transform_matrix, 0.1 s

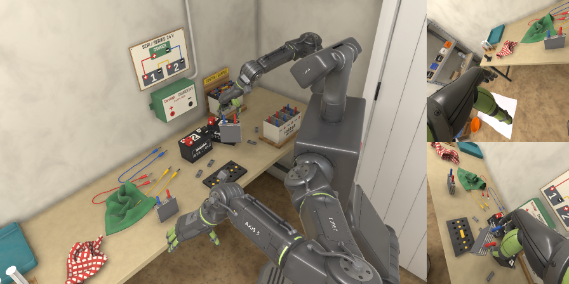R 435 -204 303, 0 0 -100, 96 29 0, 34, tips 15 14 124, 15 81 125, 6 45 63, -10 43 56, -22 41 51. L 299 400 305, -1 1 -100, -96 -29 1, 96, tips 15 12 123, 21 -106 124, 4 -106 125, -13 -107 122, -28 -104 102. Base. Camera -21 816 1040, 37 -70 -61, -91 -40 -10
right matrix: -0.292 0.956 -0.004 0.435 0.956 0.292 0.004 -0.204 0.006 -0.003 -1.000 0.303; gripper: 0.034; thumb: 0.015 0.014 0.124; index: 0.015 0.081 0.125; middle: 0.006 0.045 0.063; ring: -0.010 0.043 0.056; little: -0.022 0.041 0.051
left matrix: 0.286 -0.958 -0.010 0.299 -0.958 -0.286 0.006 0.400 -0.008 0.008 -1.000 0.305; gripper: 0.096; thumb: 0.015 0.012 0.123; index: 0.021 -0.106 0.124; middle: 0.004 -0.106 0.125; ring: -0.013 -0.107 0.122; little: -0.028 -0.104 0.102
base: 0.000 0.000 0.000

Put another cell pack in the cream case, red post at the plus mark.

right matrix: -0.172 0.985 -0.008 0.420 0.985 0.172 -0.001 -0.264 0.000 -0.009 -1.000 0.303; gripper: 0.019; thumb: 0.016 0.038 0.119; index: 0.017 0.055 0.120; ring: -0.010 0.043 0.055; little: -0.021 0.041 0.051
left matrix: 0.287 -0.958 -0.010 0.299 -0.958 -0.287 0.005 0.400 -0.008 0.008 -1.000 0.305
